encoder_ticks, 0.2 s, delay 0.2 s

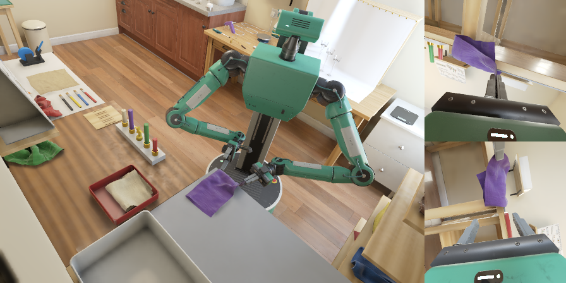R joints 46 30 -122 122 -57 -115 17, 396 -116 769, 100 -5 -1, 0 -1 100, 79. L joints 43 41 -97 119 -61 -52 -69, 491 22 805, 82 -57 0, 57 82 -8, 2. Torso joints 577. Base. Camera 1306 21 1727, -72 -17 -67, -35 92 14
2569,2387,663,3435,1403,736,2237,79,2534,2514,949,3400,1355,1454,1263,2,577,0,0,2048

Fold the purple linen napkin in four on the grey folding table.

2569,2388,663,3435,1404,737,2238,79,2552,2497,956,3441,1471,1412,1164,0,577,0,0,2048
